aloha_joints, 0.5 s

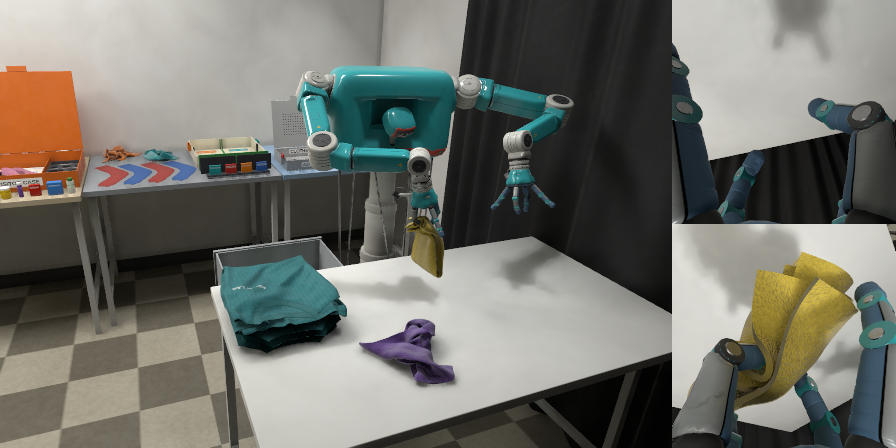R joints 61 14 -65 80 68 -79 -31, 414 43 1025, -5 24 -97, -22 95 25, 8, tips 0 -12 121, 75 0 122, 0 9 119, -81 0 120. L joints 41 76 -58 125 54 -72 15, 410 354 1067, 33 7 -94, -64 75 -17, 56, tips 0 35 123, 94 0 111, 0 -35 123, -93 0 112. Torso joints 656. Base. Camera 1773 -472 1615, -91 15 -39, 15 99 3
[0.720, 1.330, -1.015, 2.180, 0.943, -1.263, 0.257, 0.45, 0.000, 0.035, 0.123, 0.094, 0.000, 0.111, 0.000, -0.035, 0.123, -0.093, 0.000, 0.112, 1.071, 0.236, -1.138, 1.402, 1.184, -1.385, -0.534, 0.06, 0.000, -0.012, 0.121, 0.075, 0.000, 0.122, 0.000, 0.009, 0.119, -0.081, 0.000, 0.120, 0.656, 0.000, 0.000, 0.000]

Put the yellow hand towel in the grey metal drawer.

[0.721, 1.330, -1.015, 2.181, 0.943, -1.265, 0.258, 0.45, 0.000, 0.035, 0.123, 0.097, 0.000, 0.108, 0.000, -0.034, 0.123, -0.096, 0.000, 0.108, 1.015, 0.311, -1.145, 1.582, 1.155, -1.395, -0.450, 0.00, 0.000, 0.006, 0.109, 0.075, 0.000, 0.122, 0.000, -0.014, 0.102, -0.085, 0.000, 0.117, 0.656, 0.000, 0.000, 0.000]
